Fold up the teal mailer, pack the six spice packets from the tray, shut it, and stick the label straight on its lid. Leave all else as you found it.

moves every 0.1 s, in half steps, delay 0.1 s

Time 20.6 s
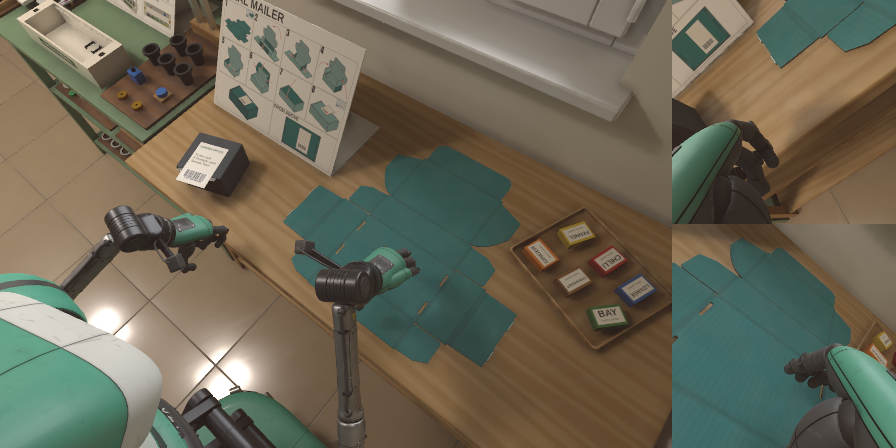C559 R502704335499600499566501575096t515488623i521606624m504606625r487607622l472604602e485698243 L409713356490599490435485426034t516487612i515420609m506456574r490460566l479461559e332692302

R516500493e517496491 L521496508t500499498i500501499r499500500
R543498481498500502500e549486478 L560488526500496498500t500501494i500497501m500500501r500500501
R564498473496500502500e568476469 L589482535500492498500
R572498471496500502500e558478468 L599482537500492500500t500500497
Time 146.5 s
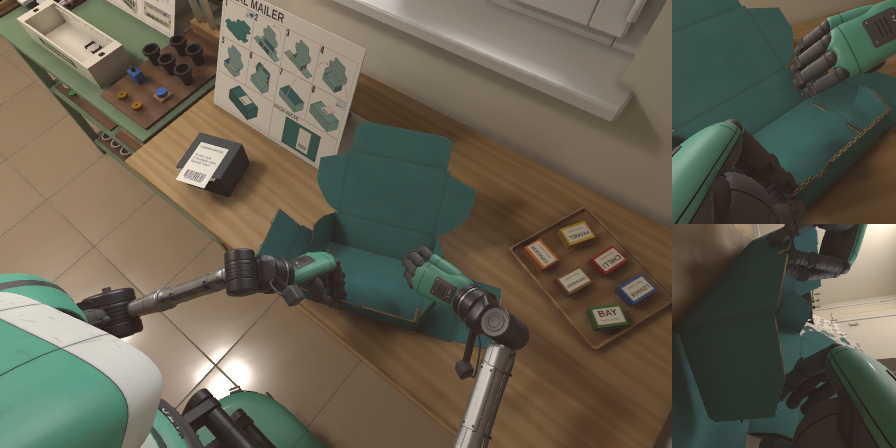C559 R526707341508573568408478534035t515521625i521571625m504571625r488572622l472574609e508687230 L481706328534590472436500423000t516467624i521453624m505457622r488456620l472451609e373701322

R510500497t500501500
R512500497
R508500497
hold
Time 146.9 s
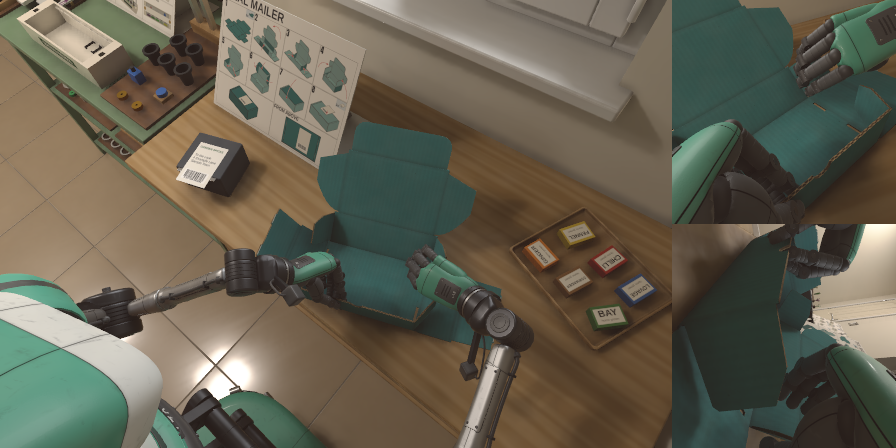C559 R528707340508573568409478534034t515522625i521572625m504571625r488572622l472574609e509687230 L481706328534590472436500423000t516467624i521453624m505457622r488456620l472451609e373701322

hold
R503498508494498498500
R505496516490498497500
R507496519488496497500
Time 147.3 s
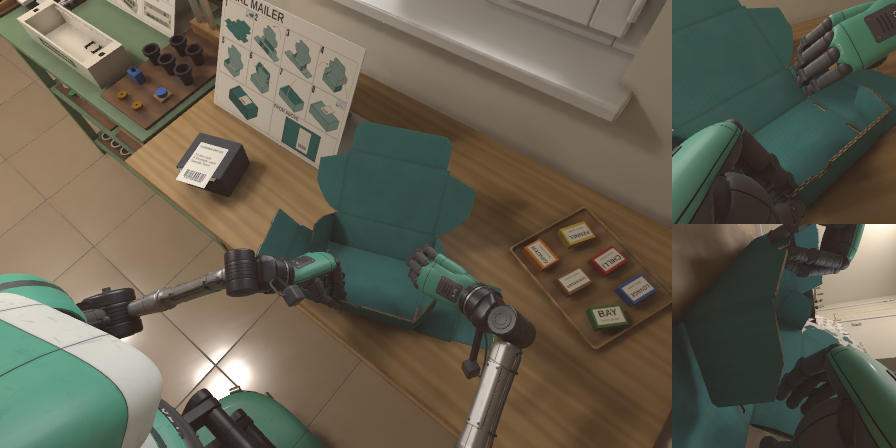C559 R528707341508574566408479533034t515522625i521572625m504571625r488572622l472574609e509686231 L481706328534590472436500423000t516467624i521453624m505457622r488456620l472451609e373701322

R505496516488496499500
R503496510492498499500
hold
hold
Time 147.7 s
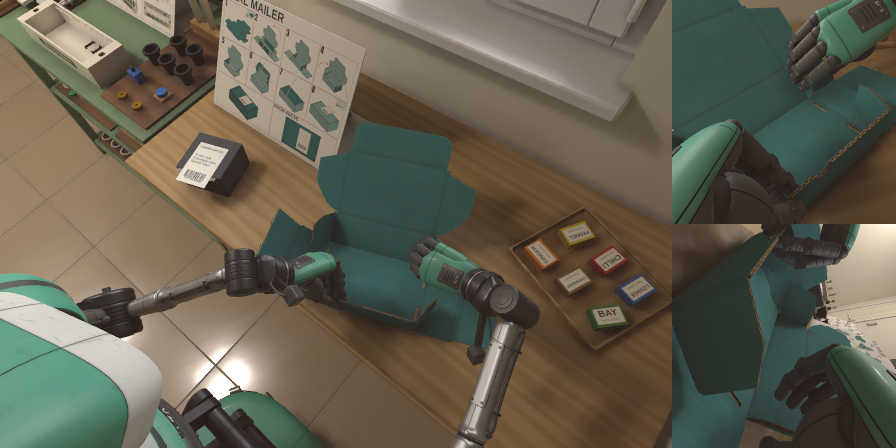C559 R529707344507579561407483533034t515522625i521572625m504571625r488572622l472574609e511682237 L481706328534590472436500423000t516467624i521453624m505457622r488456620l472451609e373701322

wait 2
Rt500506500i500496500m500495500r500495500l500494500
hold
Rt500506500i500496500m500495500r500495500
Rt500505500i500496501m500495500r500495500l501495500
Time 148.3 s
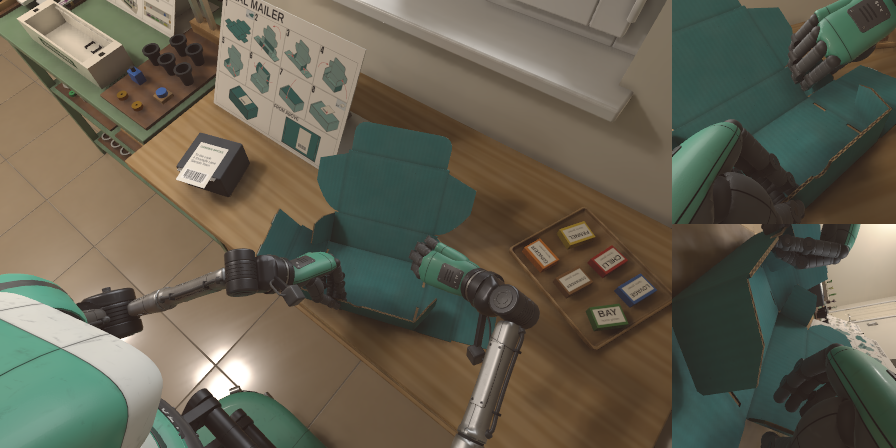C559 R529707344507579561407483533025t515527625i521568625m504567625r488568622l472569609e511682237 L481706328534590472436500423000t516467624i521453624m505457622r488456620l472451609e373701322

Rt500505500i500496500m500495500r500495500l501495500
Rt500505500i500495500m500495500r500495500l500495500
Rt500505500i500494500m500495500r500494500l500496500
Rt499506500i500495500m500495500r500494500l500496500
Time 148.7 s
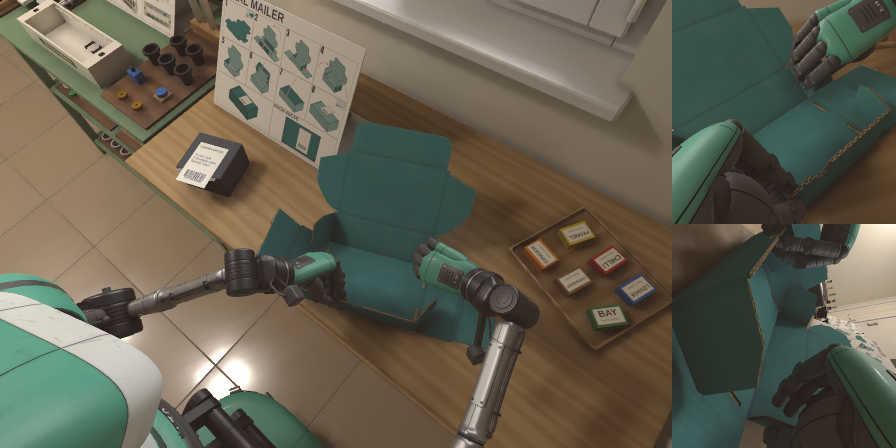C559 R529707344507579561407483533015t516532625i521563625m504561625r488562622l472563609e511682237 L481706328534590472436500423000t516467624i521453624m505457622r488456620l472451609e373701322

Rt499506500i500494500m500495500r500494500l500496500
Rt500506500i500494500m500495500r500494500l500496500
Rt500507500i500494500m500495500r500494500l500496500
Rt500501499i500494500m500494500r500499499l500496500
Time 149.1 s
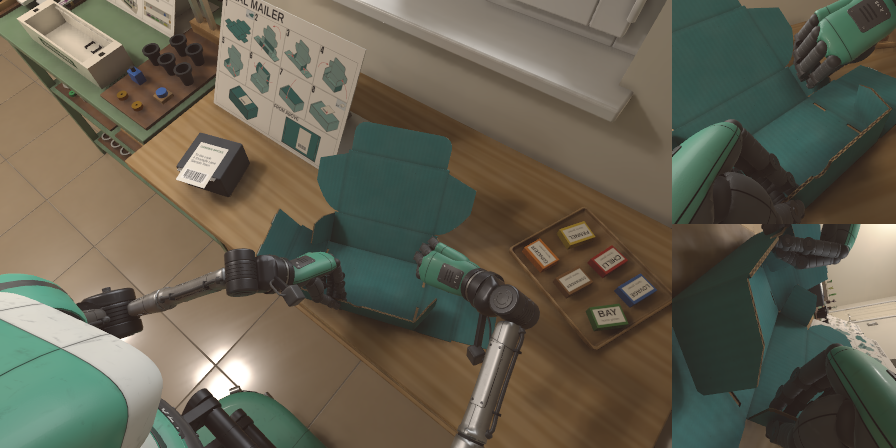C559 R529707344507579561407483533003t515537625i521556626m504555626r487556623l472558609e511682237 L481706328534590472436500423000t516467624i521453624m505457622r488456620l472451609e373701322

Rt501511496i500496498m500498498r500496498l500494500
Rt503524490i500491495m500496497r501495498
Rt505536483i499486492m500493495r501495498
Rt505536481i499485492m500491495r501494497
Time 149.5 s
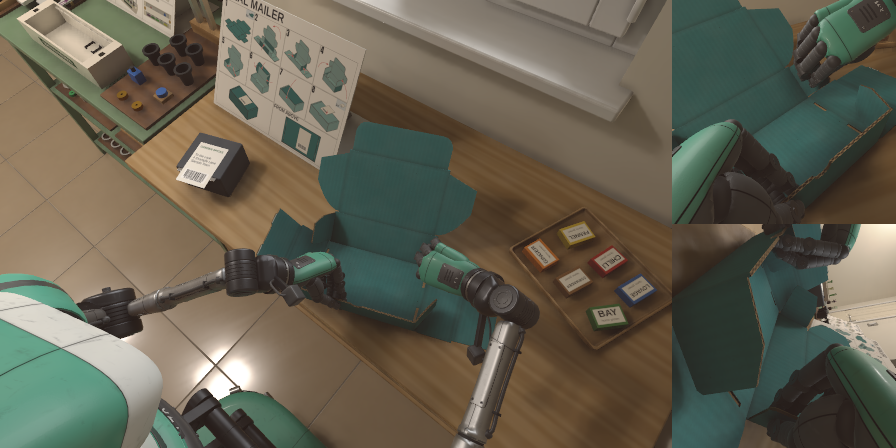C559 R529707344507579561407483533000t515540624i521552624m504554625r487556623l472552609e512682237 L481706328534590472436500423000t516467624i521453624m505457622r488456620l472451609e373701322

Rt505535482r501492497
Rm501490495
Rt506533483
hold
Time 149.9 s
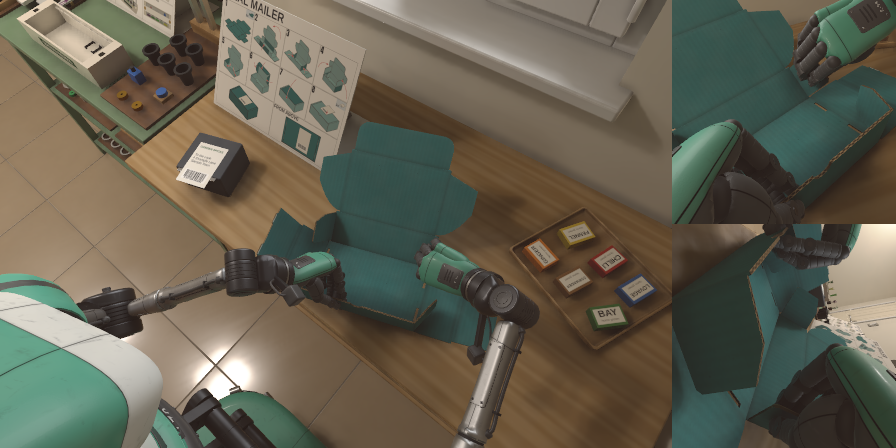C559 R529707344507579561407483533000t514541624i518552624m504554625r487556623l472552609e512682237 L481706328534590472436500423000t516467624i521453624m505457622r488456620l472451609e373701322

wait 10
R500498502
hold
R500498500r501491496
R500498500
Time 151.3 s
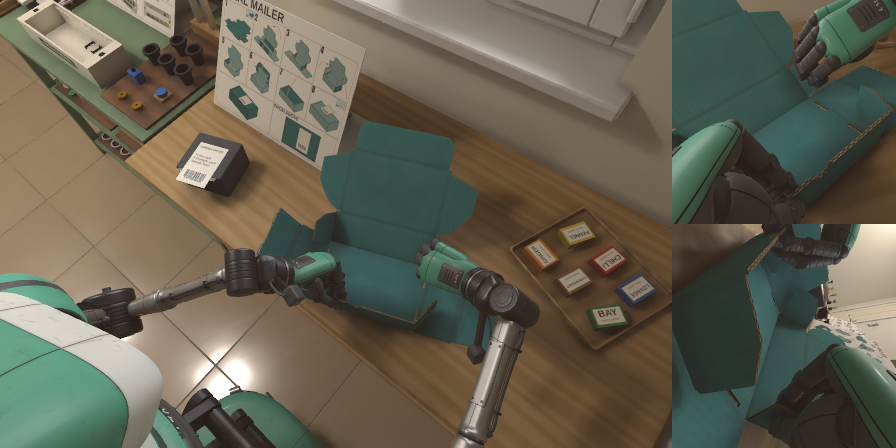C559 R529707344507579561407483533000t514541624i518552624m504554625r487556623l472552609e512682237 L481706328534590472436500423000t516467624i521453624m505457622r488456620l472451609e373701322

hold
hold
R498500500502502500500
R496500498
R493500492504502500500
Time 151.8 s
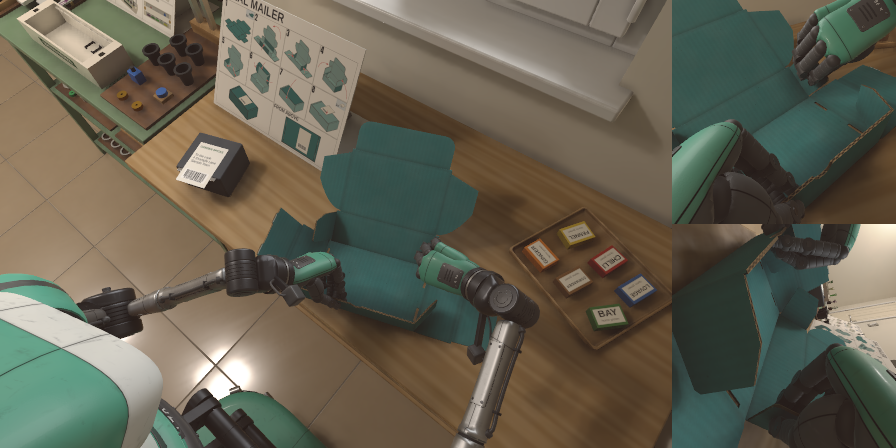C559 R529707344508579561407484533000t514541624i518552624m504554625r486555623l472552609e512682237 L481706328534590472436500423000t516467624i521453624m505457622r488456620l472451609e373701322

R491502489
R491506489504500500500
R489506489506500500500
R487508489506502502500
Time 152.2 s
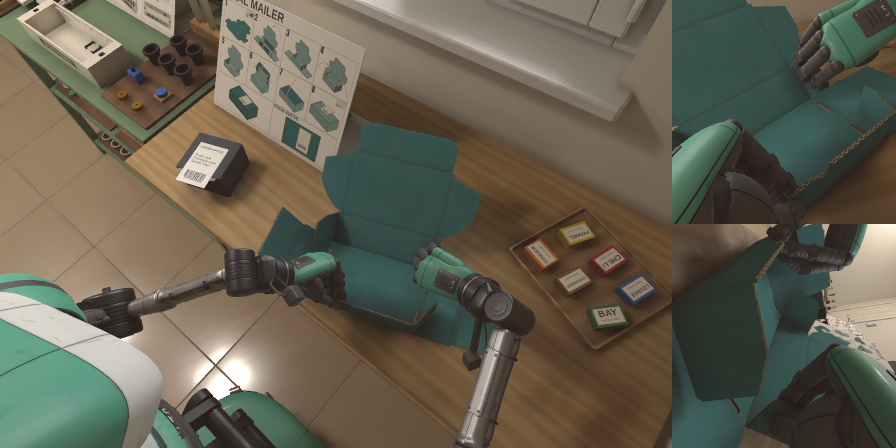C559 R527707342509577563407484533000t514541624i518552624m504554625r486555622l472552609e511684233 L481706328534590472436500423000t516467624i521454624m505457622r488456620l472451609e373701322

R489510489504502502500
R489514489502502500500
R489516489502500500500
R489518489
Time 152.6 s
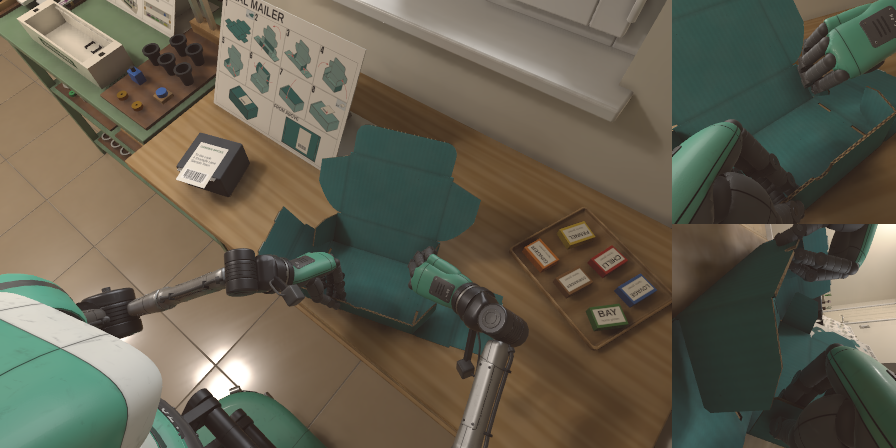C559 R526708340511574567407484533000t513541624i518553624m504554625r486555622l471552609e509686229 L481706328534590472436500423000t516467624i521454624m505457622r488456620l472451609e373701322

R491520491500500502500
R491520493
R492520495498500502500l504499500 Lt497472488m500501499
R494520494498500502500
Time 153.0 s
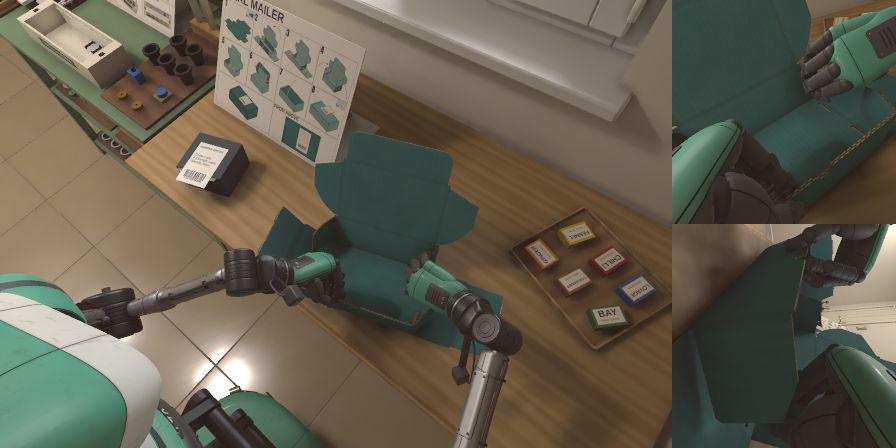C559 R524709339512572569407484533000t512541624i518553625m504554625r486555622l469552609e508688227 L481706328534590472436500423000t516467624i521454624m505457622r488456620l472451609e373701322

hold
R496516496i502482492m501490495l506498499
R496516498
hold
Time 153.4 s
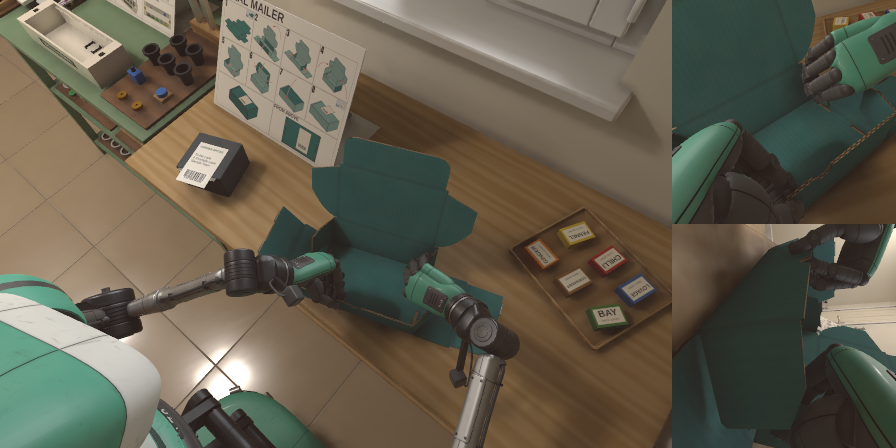C559 R524710338512571570407484533000t512541624i517554625m504554625r486554622l468552609e507689225 L481706328534590472436500423000t516467624i521454624m504456622r488456620l472451609e373701322

hold
R498510500496500502500t509532483i503481491r502493497l508498499
R500506500498500502500
R500504500500500502500
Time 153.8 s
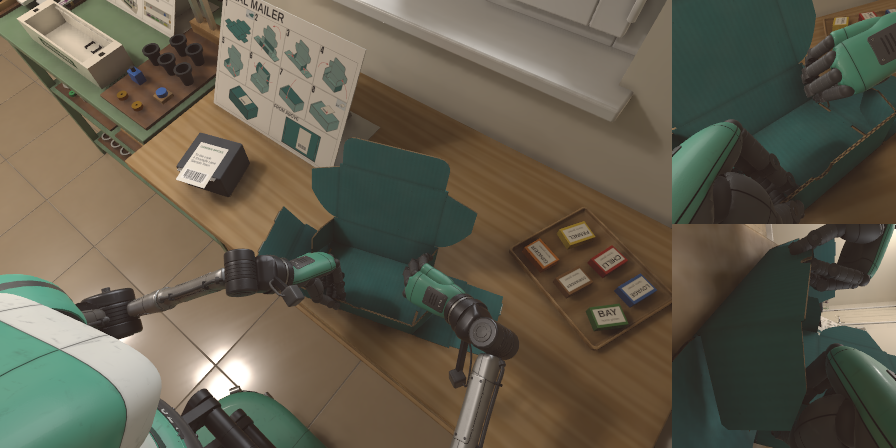C559 R524710338513570570407484533000t512541624i517554625m504554625r487554622l469552609e507689225 L481706328534590472436500423000t516467624i521454624m504456622r488456620l472451609e373701322

R500504500t508532484i500484493r501494497
R498504498498500500500
R498504498i497486494
Ri494488494
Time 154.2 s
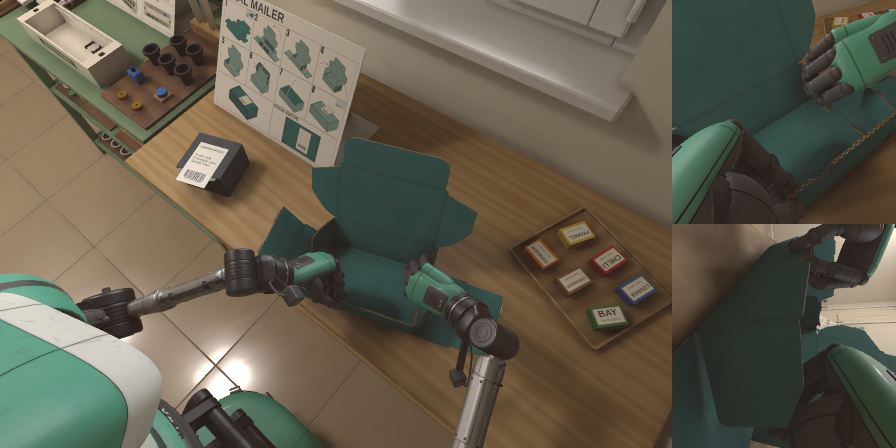C559 R524709339514570571407485533000t515541624i526553625m505553625r487554622l472551609e507689225 L481706328534590472436500423000t516467624i521454624m504456622r488456620l472451609e373701322

hold
Ri498484492
R498502500496500504500
R500498502492504507500
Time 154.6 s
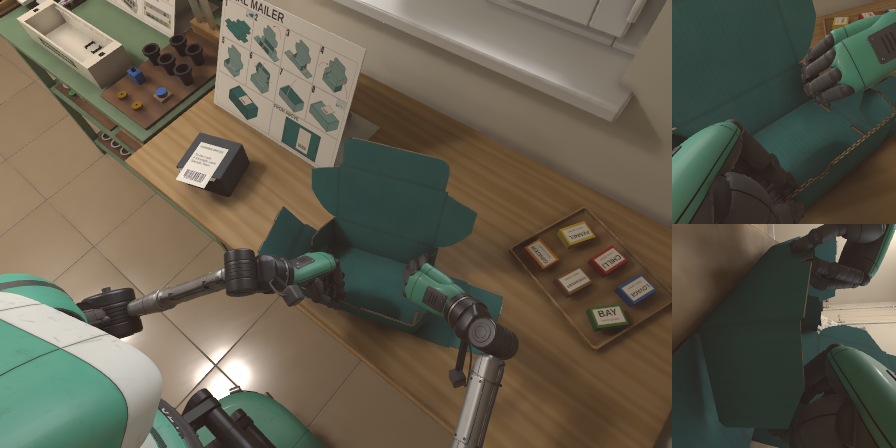C559 R524709339514570570407485533000t514541624i520554625m505554625r487554622l471551609e507689225 L481706328534590472436500423000t516467624i521454624m504456622r488456620l472451609e373701322

R504496502489508509500i501483492l506499499
R510498499
R516500495
R519504493i497486494
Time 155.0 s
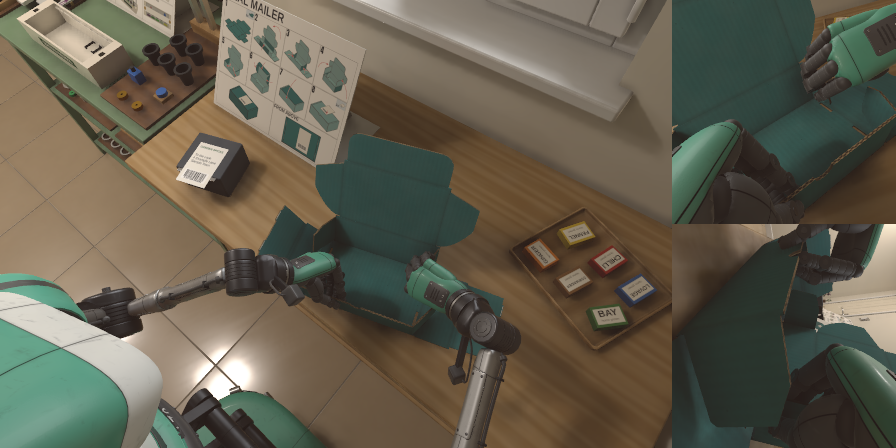C559 R525709339514574566409484537000t515541624i523553625m505554625r487555622l472552609e508688226 L481706328534590472436500423000t516467624i521454624m504456622r488456620l472451609e373701322

R519506493
R512512493 L502504500496502502500t499473489m501503499
R505518492 L504504504492502503500
R501522492m500490494l505500499 L504504506490500503500
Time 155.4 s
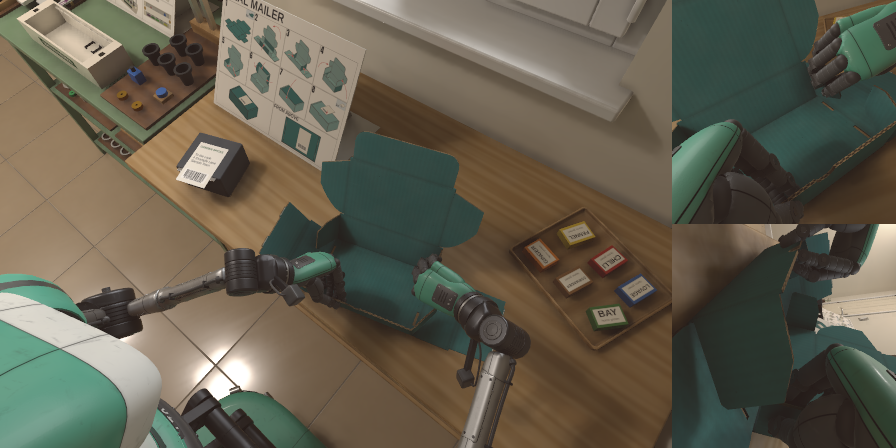C559 R528709337513574566409483537000t515541624i522552625m505554625r487556622l472552609e509687226 L481706328533590471436499423000t515467624i521454624m505455623r488456620l472451609e373700322

R499526492 L504506504490500505500m499501500
R501526492 L504506504
Rr501493497l506501499
Lm500504498
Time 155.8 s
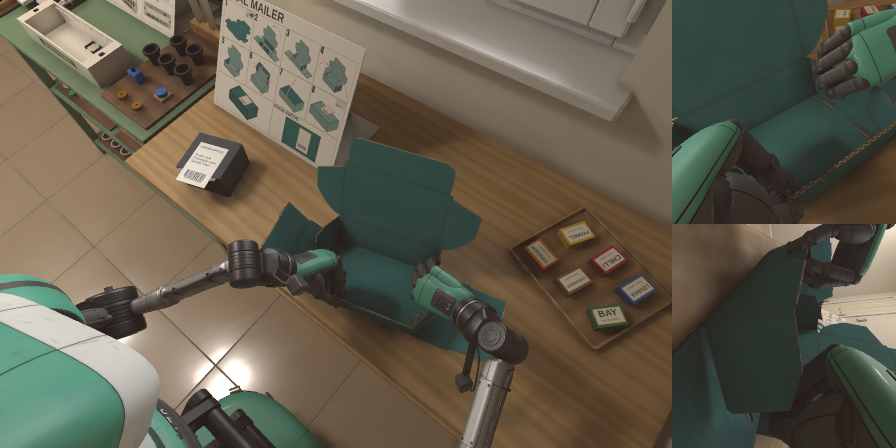C559 R527709336514572568408483537000t513541624i522552625m504554625r487556622l471553608e508688224 L481706329532589467437494423000t516467624i521454624m504455623r488456620l472451609e375700322

hold
Rt509532484r501493497l506502500 Li498521488m501505497
Rt508529486i498489495m501492496r501494497l506504500
R502518498t508524490i498492497m500493497r501495498
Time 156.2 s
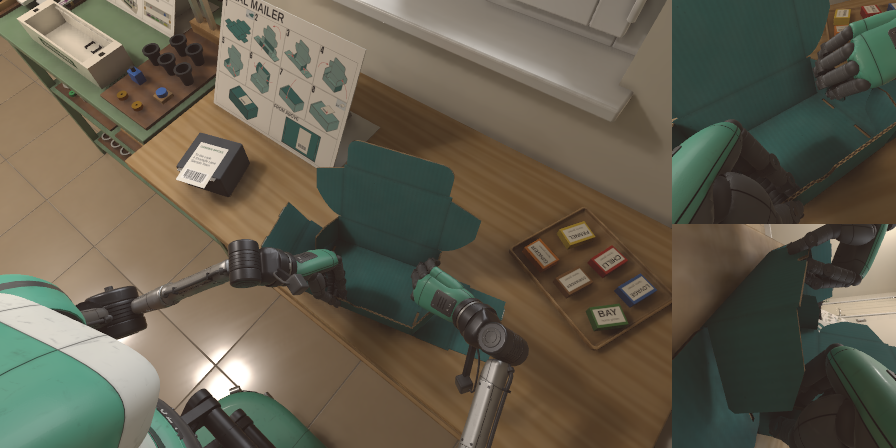C559 R527710336514572568408483536000t514541624i522552625m504554625r487556622l472554608e508688224 L481707329532589466437494423000t515467624i521454624m504456623r488456620l472451609e375700322

R502516498t507520492i499494497m500494497l505505501 Lt500472488m500502499
R502514500t507517494r501496498l505506501
R504514500t507515495i500495498m501495498l505503500 L502504500
Rt507514496i500496499m501496499r500497499l502500499
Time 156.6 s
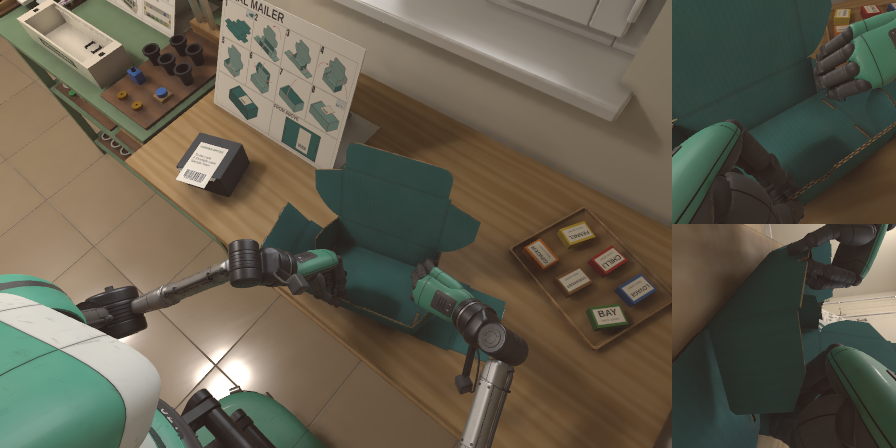C559 R527710336514573567409483537000t514540624i521553625m503554625r487556621l474560609e508688224 L481707329532589466437494423000t515467624i520454624m505455623r488456620l472451609e375700322

Rt507514495m501495498l497504501
Rt506513496r500497499l497505501
Ri500496499l497503501
Rt506512496
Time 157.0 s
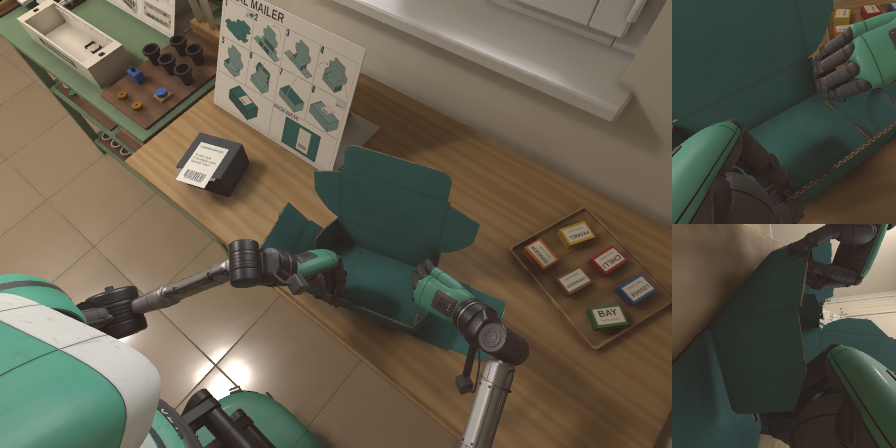C559 R527710335513573567409483537000t514541625i521553625m504555625r487557622l474563609e508688224 L481707329532589466437494423000t515467624i520454624m505455623r488456620l472451609e375700322

Rm500495498
Rt506512496i499497498r501497499
Rl500499500 L502508500
L502510500
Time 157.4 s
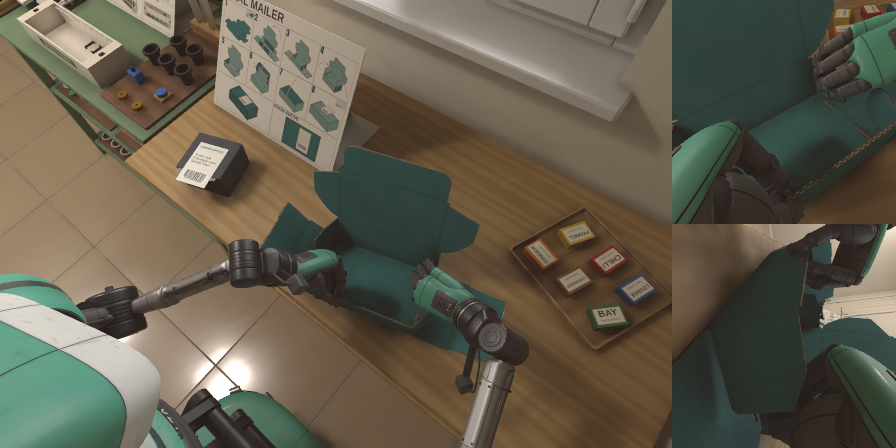C559 R527710335513574566409483537000t514540625i521553625m504555625r487557621l472564609e508688224 L481707329532589466437494423000t515467624i520454624m505455623r488456620l472451609e375700322

L502510502
Rt506511496 L504510504t501472488i498520489m500503498
L504510506
R502510502498502502500 L504510506
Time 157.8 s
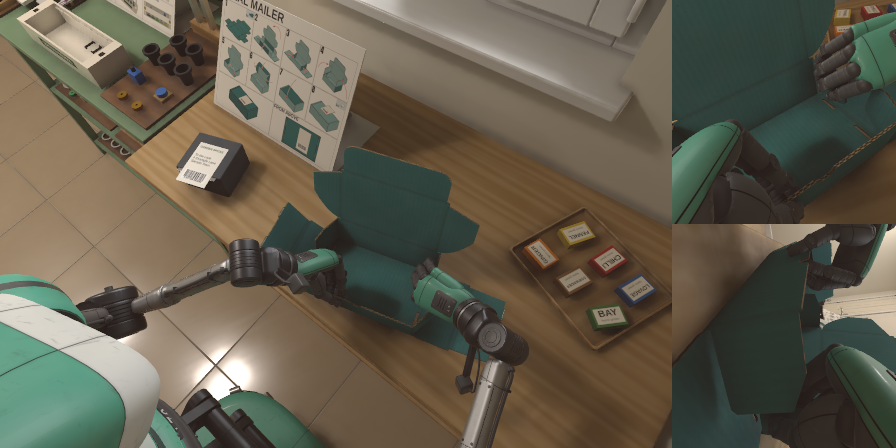C559 R527710335513574566409483537000t515540625i521554625m504555625r488557621l472563609e508688224 L481707329532589466437494423000t516468624i520455624m505456622r488456620l472451609e375700322

R502512500500508500500
R502516498502512500500
R502518496502508500500
R502518496502504498500
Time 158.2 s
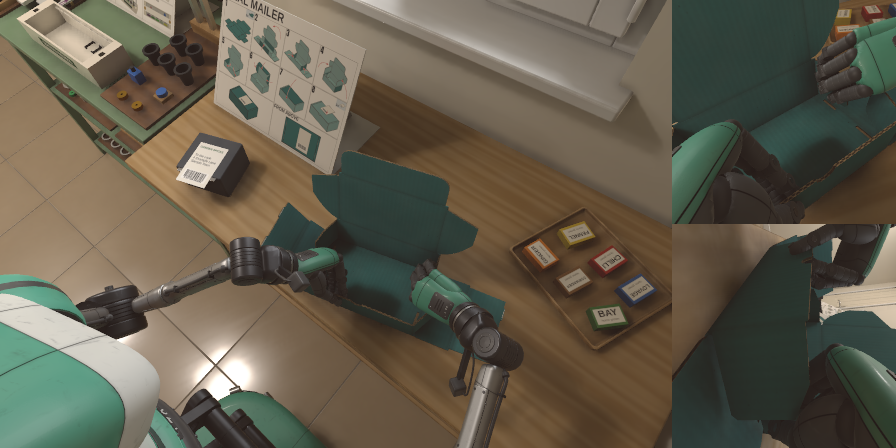C559 R527711335517572567411483541000t514540625i521553625m504555625r488558621l472563609e507689222 L482707330532589466437493423000t516468624i521455624m505456622r488456620l472451609e375700323

R504516498502502500500
hold
hold
R504514498500502500500t505511497m500495498r500498499
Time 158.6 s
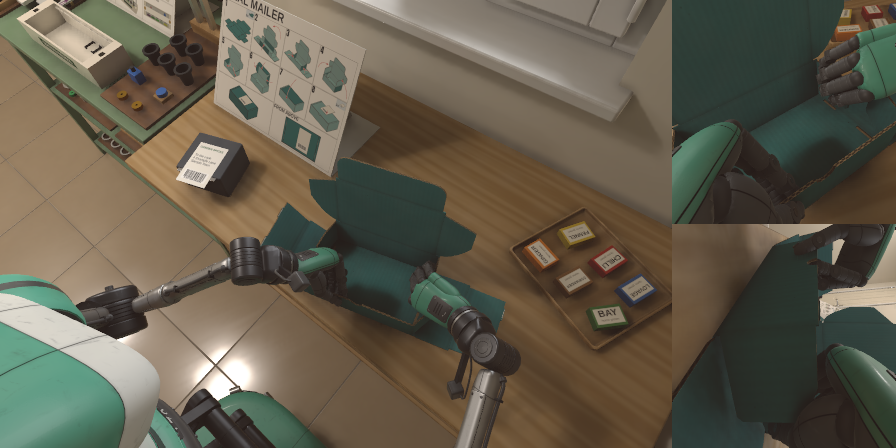C559 R527712335518571568411483541000t514540624i521553625m504555625r488558622l472563609e506690220 L482707330532589466437493423000t516468624i521455624m505456622r488456620l472451609e375700323

Rt505509497i500498500
R502514498502502500500i500499500
R502514498502502500500t505508498m500496499
R502512498502502500500 L502510502
